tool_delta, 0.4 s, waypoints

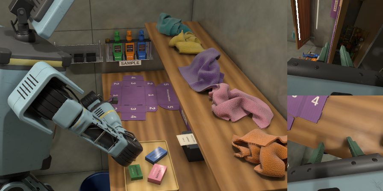R -136 918 1259, 39 87 30, 60 0 -80, 64. L -324 940 1430, 99 0 13, 0 100 0, 30. Base. Camera 937, 0 51 86, 100 -1 0

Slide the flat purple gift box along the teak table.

R552481497499499501500 L500500500 B500500500
